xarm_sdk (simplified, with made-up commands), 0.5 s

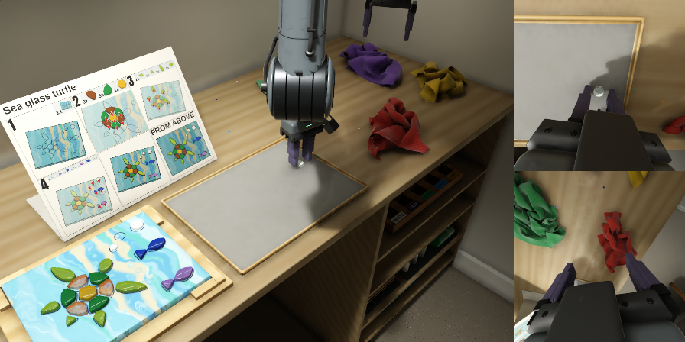R 130 -320 255, 0 0 -100, -94 -34 0, 94. L 167 13 27, 0 0 -100, -35 -94 0, 31. Base. Camera -329 829 708, 49 -63 -61, -79 -61 -1
right.set_servo_cartesian([130.0, -320.2, 254.7, 180.0, -0.1, -70.0])
right.set_gripper_position(850)
left.set_servo_cartesian([166.7, 13.1, 26.7, 180.0, -0.1, -20.6])
left.set_gripper_position(285)
base.move(0.0, 0.0, 0.0)

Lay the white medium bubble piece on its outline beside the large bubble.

right.set_servo_cartesian([129.9, -320.0, 254.6, 180.0, -0.1, -70.0])
left.set_servo_cartesian([167.2, 13.7, 20.6, 180.0, -0.1, -20.6])
left.set_gripper_position(68)
base.move(0.1, -0.1, 0.0)
